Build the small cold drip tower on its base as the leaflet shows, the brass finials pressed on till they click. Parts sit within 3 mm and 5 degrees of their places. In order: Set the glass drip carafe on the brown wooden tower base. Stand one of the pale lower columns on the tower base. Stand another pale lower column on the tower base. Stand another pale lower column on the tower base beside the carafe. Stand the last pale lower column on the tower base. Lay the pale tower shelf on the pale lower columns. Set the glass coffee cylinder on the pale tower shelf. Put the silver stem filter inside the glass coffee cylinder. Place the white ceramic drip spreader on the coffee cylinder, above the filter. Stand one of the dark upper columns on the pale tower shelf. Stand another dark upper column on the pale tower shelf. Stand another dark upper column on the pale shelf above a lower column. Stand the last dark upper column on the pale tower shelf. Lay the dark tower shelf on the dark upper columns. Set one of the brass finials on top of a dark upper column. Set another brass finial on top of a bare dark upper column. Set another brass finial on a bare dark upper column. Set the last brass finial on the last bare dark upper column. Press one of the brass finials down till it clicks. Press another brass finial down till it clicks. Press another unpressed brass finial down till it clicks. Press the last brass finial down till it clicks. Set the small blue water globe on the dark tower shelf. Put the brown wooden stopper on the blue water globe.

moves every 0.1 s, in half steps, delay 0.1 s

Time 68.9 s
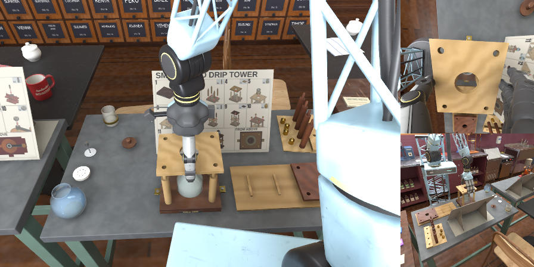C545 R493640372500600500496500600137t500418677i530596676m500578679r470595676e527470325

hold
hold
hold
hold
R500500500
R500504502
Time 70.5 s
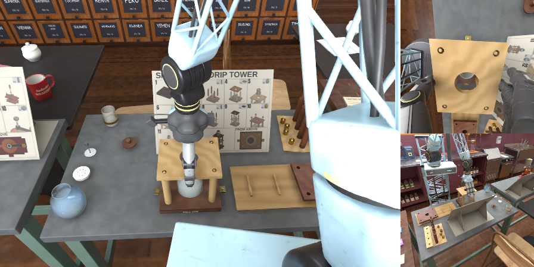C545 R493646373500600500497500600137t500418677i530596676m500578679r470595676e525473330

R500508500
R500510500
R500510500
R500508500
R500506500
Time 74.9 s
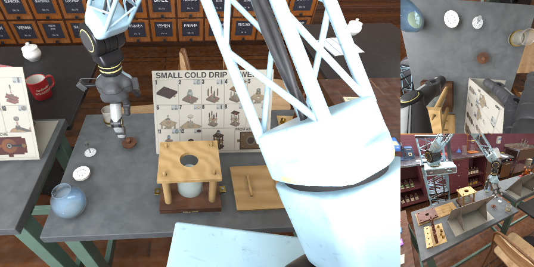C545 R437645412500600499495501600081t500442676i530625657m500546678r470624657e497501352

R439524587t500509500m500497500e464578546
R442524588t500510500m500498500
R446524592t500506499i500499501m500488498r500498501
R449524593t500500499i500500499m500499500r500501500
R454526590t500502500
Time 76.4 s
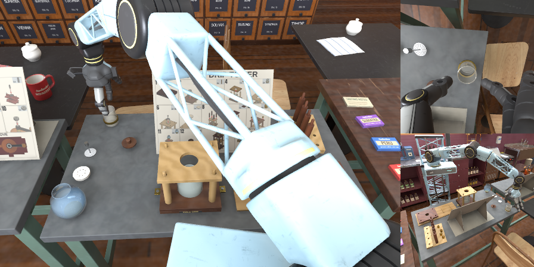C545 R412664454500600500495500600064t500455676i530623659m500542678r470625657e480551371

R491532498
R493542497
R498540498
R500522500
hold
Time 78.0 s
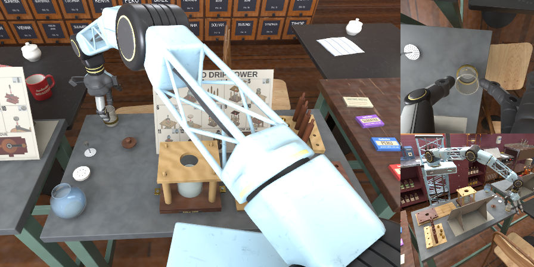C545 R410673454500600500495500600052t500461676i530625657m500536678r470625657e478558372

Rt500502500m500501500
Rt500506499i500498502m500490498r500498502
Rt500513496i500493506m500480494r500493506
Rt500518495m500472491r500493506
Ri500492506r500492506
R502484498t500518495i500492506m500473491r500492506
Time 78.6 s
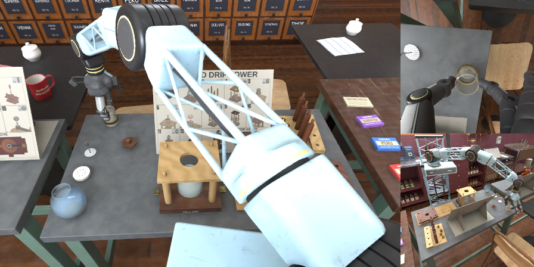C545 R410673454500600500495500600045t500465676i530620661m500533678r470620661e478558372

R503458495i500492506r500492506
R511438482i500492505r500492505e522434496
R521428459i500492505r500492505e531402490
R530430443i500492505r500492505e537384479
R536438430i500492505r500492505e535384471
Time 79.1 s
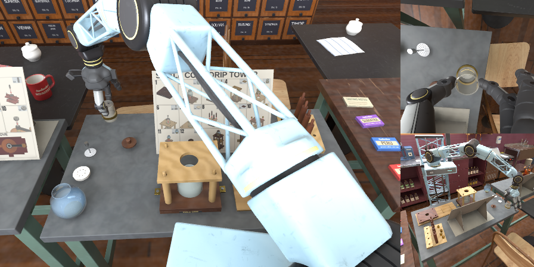C545 R413662450499600500495499600045t500465676i530608669m500533678r470608669e482544370

R542450421i500492504r500492505e536390467
R549456415500498498500e537394460
R552456411i500496502
R554456410i500496502r500499500
R559458413
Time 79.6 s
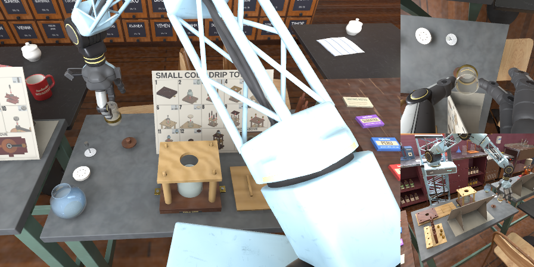C545 R425647426500600502494498600045t500465676i530597675m500533678r470598676e494508357

R563458415
R566458418i500499500r500498501
R569458422
R574458427
R578456430
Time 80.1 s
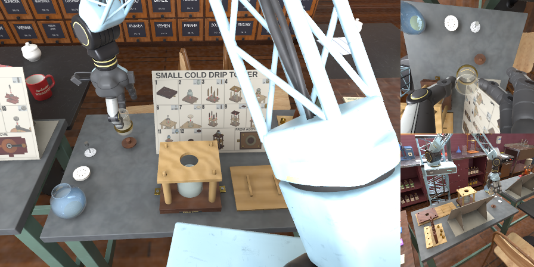C545 R441637406499600502494498600045t500465676i530594676m500533678r470596676e504490345

R581456434
R582458438498500500500
R584460441
R589460444
R592462446500498498500
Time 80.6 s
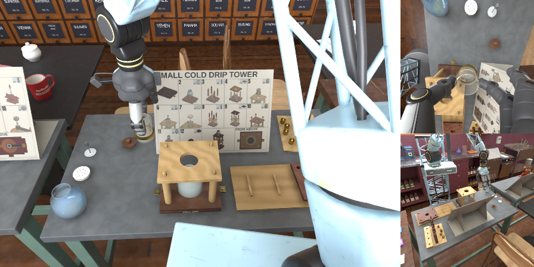C545 R462626388499600502494498600045t500465676i530594676m500533678r470596676e518473328

R594472450
R595486451
R586512459
R571536466
R543550480
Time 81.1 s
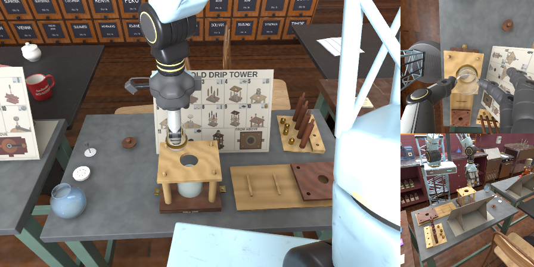C545 R487621375499600503493497600045t500465676i530594676m500533678r470596676e531463312

R519552492
R506532497
R500510500
hold
R500498500
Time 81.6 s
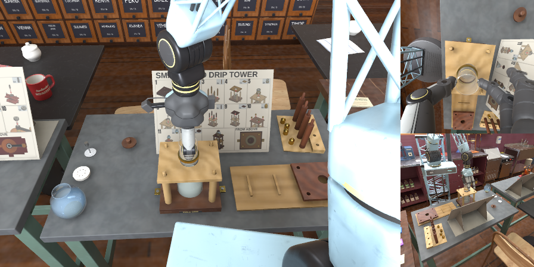C545 R493631372500600502493498600045t500465676i530594676m500533678r470596676e530466317

hold
R502500502
R503504506
R501508506
R500508502
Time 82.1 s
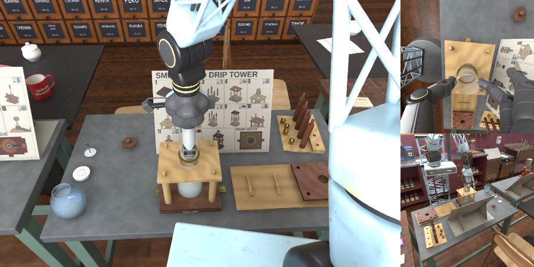C545 R493632372500600502493498600045t500465676i530594676m500533678r470596676e530466318

R500508498
R500508498
R500510500
R500510500
R500508500
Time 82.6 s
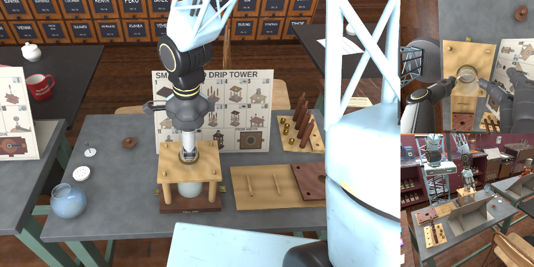C545 R493634372500600502493498600045t500465676i530594676m500533678r470596676e529467320

R500508500
R500508500
R500508500
hold
R502502500
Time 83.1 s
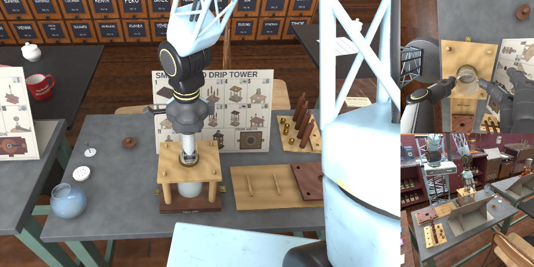C545 R493637372500600502493498600045t500465676i530594676m500533678r470596676e528468322

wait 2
Rt500513497m500479494
Rt500504499m500493498
Rt500499500m500500501
Rm500501500
Rt500499500
Rt500499500
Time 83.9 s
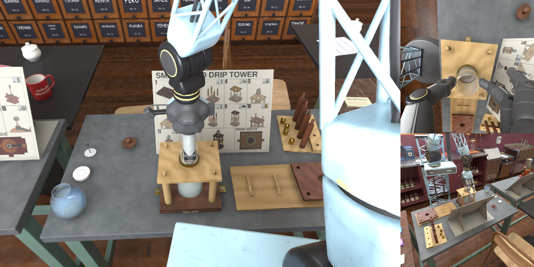C545 R493637372500600502493498600049t500464676i530594676m500535678r470596676e528468322

Rt500497500m500502500
Rt500492500i500510495m500506500r500510495
Rt500491500i500519489m500509500r500517490
Rt500494500i500520488m500506500r500517490
Ri500519487r500515490
Ri500513491r500513490
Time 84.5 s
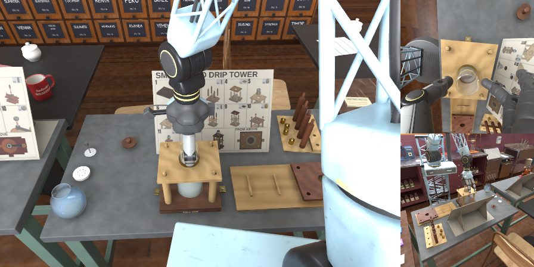C545 R493637372500600502493498600064t500456676i530613666m500543678r470612667e528468322

R500496500i500508494r500510492
R500480500i500504497
R500462500r500503497
R500452500498500500500i500502498
R500456498r500501499
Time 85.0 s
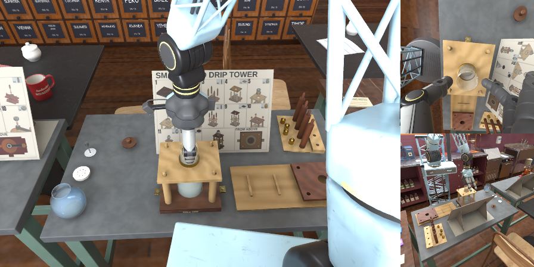C545 R493631372500600502493498600064t500455676i530623658m500543678r470623658e530467319

R500474500
R500492500498500500500i500502498
Ri500503497
hold
R498496500t500502500i500502498m500498500
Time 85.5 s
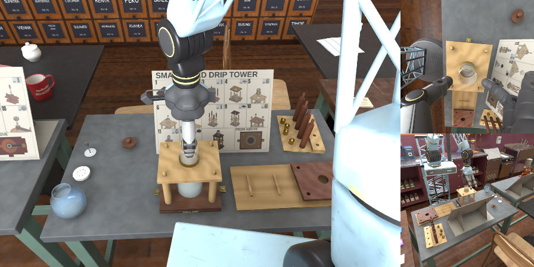C545 R493627373499600500493500600064t500455676i530622659m500543678r470625657e532464315

R489486504t500505500m500495500
R474478511t500508500m500491500
R446492525t500511500m500489500e486512525
R421514535t500512500m500489500
R410532542t500512500m500489500
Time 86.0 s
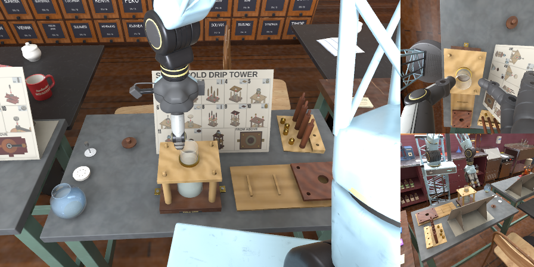C545 R482625377499600500493500600043t500465676i530621660m500532678r470625657e529467319

R406536542500498500500t500502500m500496499
R408538540t500512497i500501499m500481494r500496504
R408540542t500502500i500503497m500498500r500500499
R408540542t500504501m500499502r500501499
R408538540502498502500t500506499i500503497m500493499r500499500
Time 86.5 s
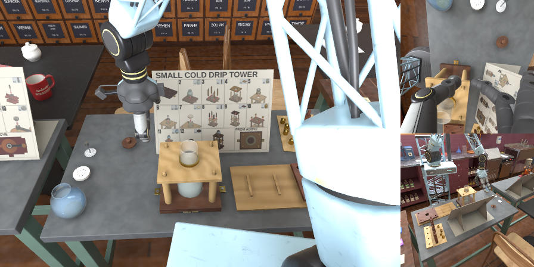C545 R460635388500600499492501600022t500475675i530621661m500520676r470623659e516477333

R408538540t500517494i500499501m500475489r500494505
R408538542t500501500i500504496m500499500r500501500
R408538542502498502500t500495502m500511504
R408538542i500505496
R408538540i500503497
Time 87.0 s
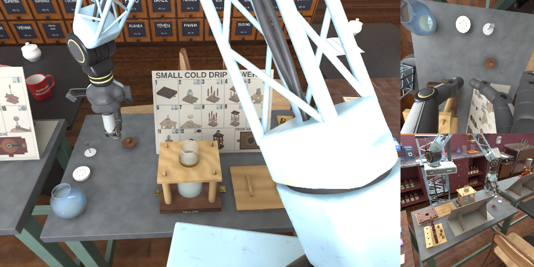C545 R435645399500600500491500600016t500479675i530620661m500517677r470624658e499492345

R408538540i500505496
R406540542
R408540542502498502500
R414546539e448584528
R421552535
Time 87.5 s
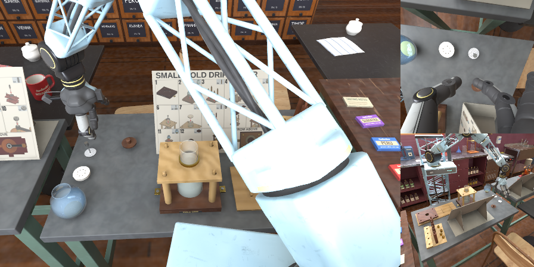C545 R408658411500600500490500599023t500476676i530625657m500522678r470624657e480517355

R448556524
R472550511
R493528503
R500508502
hold
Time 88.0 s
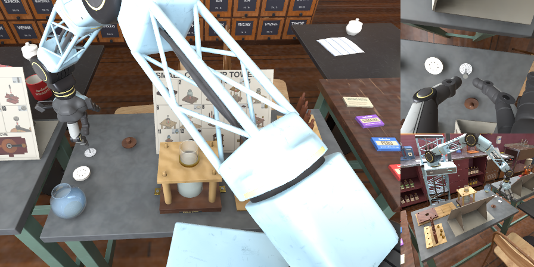C545 R400668415500600500490500599023t500475676i530625657m500522678r470624657e474529358

hold
hold
hold
R502498502
hold
R502498500
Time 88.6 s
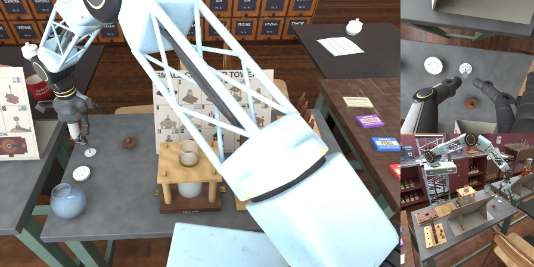C545 R400668415499600501490499599023t500475676i530625657m500522678r470624657e474529358

hold
R500498500
hold
R499508496
R498522490
R498534490
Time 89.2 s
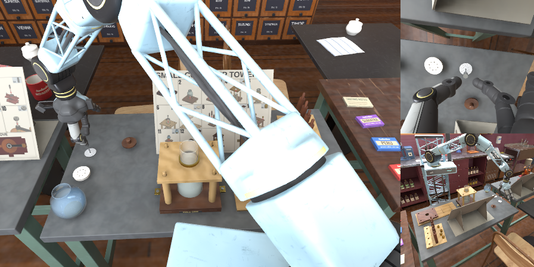C545 R400670414499600501490499599023t500475676i530625657m500522678r470624657e474530358

R499536496
R500528498
R500514500
hold
hold
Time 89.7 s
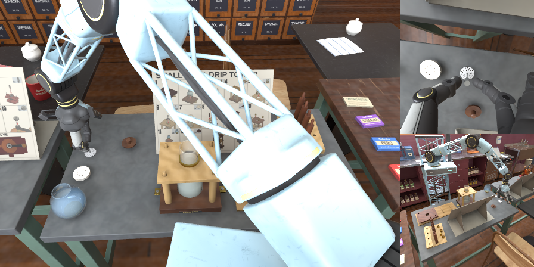C545 R400676413499600501490499599023t500475676i530625657m500522678r470624657e472533359

Rt500501500m500499500
Rt500505500m500495500
hold
Rt500505500m500495500
Rt500505500m500495500
Rt500505500m500495500
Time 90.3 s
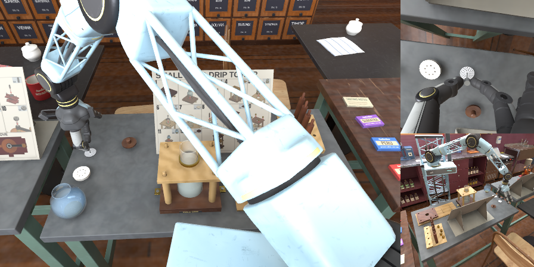C545 R400676413499600501490499599012t500481676i530625657m500516678r470624657e472533359

Rt500505500m500495500
Rt500502499i500499501m500496498r500499500
Rt500506497i500495505m500489495r500495504
Rt500510495i500493506m500483492r500493506
Ri500492506r500492506
Rt500511496i500491507m500483493r500492506
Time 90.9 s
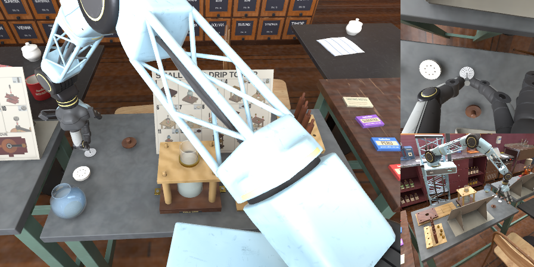C545 R400676413499600501490499599008t500483675i530621661m500514678r470620660e472533359

R502494498t500510496i500494505r500492506
R502472498i500497502r500492505
R506446497i500498501r500492505
R519420492500498500500r500492505
R534406485i500496502r500492505
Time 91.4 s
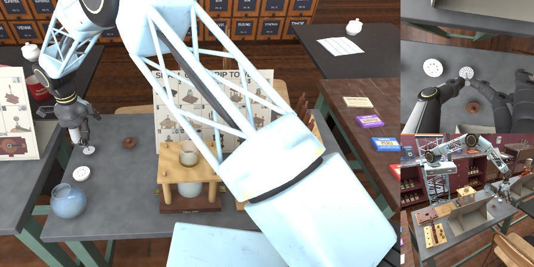C545 R400668413499600501490499599007t500484675i530608670m500514678r470607670e475525356

R551404480i500495503r500492504
R564414474i500495503r500493504
R575426467i500495503r500494503
R583434464500498498500
R588442461e567422469
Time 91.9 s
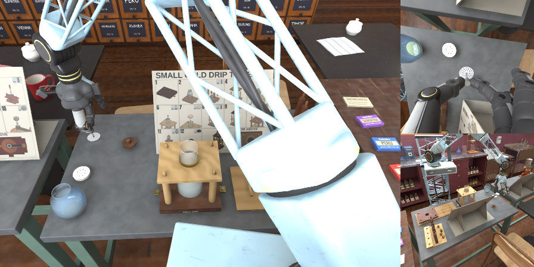C545 R414647407499600502489498599007t500484675i530603673m500514678r470597675e486505350

R592448458
R594456460
R596460457500498500500
R596462457
R598462457
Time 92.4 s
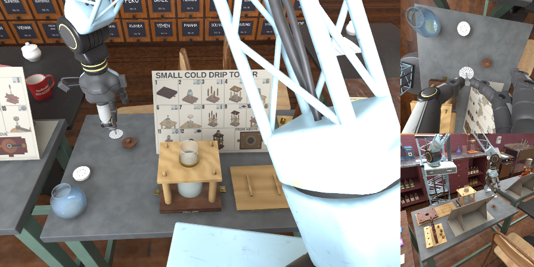C545 R438633396499600503488497599007t500484675i530601674m500514678r470595676e504485339

R598464457
R598464459
R596464459500498498500
R596462457
R596462457
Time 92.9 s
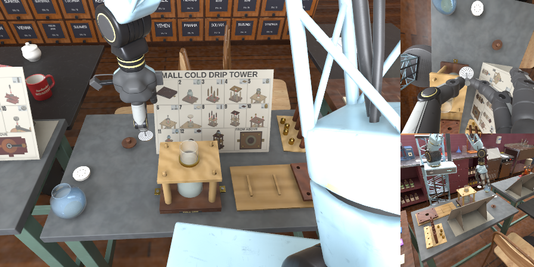C545 R464623385499600503487496599007t500484675i530601674m500514678r470595676e521470324

R596464459
R594474460
R585486464
R558508475
R532526488
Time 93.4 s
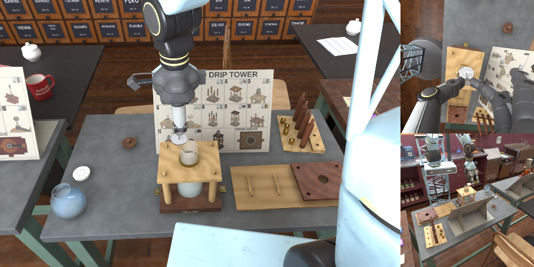C545 R489616373499600504486496599007t500484675i530601674m500514678r470595676e534461306

R512524498
hold
hold
hold
hold
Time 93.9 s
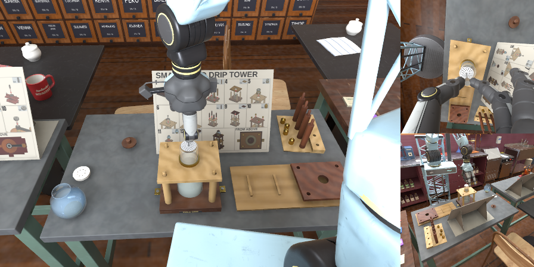C545 R493619372499600503486497599007t500484675i530601674m500514678r470595676e534461307

hold
R500508502504498501500
R499518506505498503500
R501524504
R500526502
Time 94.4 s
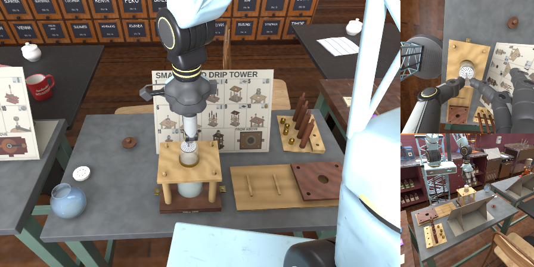C545 R493621372498600505486495599007t500484675i530601674m500514678r470595676e534462308

R500530500
R500528500
R500526498502502500500
R500522498
R500512498
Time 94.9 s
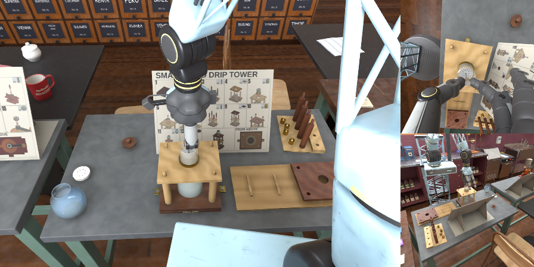C545 R493629373498600505486494599007t500484675i530601674m500514678r470595676e532464314

hold
hold
R500500500t500509497m500482492
hold
hold
